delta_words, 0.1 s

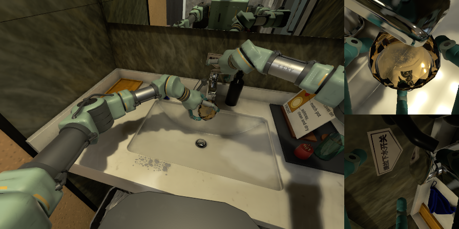R 223 296 654, -1 50 87, -61 68 -40, 104, tips 0 -60 146, 52 30 147, -52 30 147. L 162 461 545, 73 65 20, 60 -46 -65, 95, tips 0 57 147, 44 -25 147, -51 -28 147. Base. Head 8 42. Camera 493, 0 67 74, 100 0 0

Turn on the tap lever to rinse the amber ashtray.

R up 1 tipaway 0 open 1t500499501i501500500m499500500 L right 5 up 1 away 8 tipaway 0 close 15t500483499i478514495m527514496 B500500500
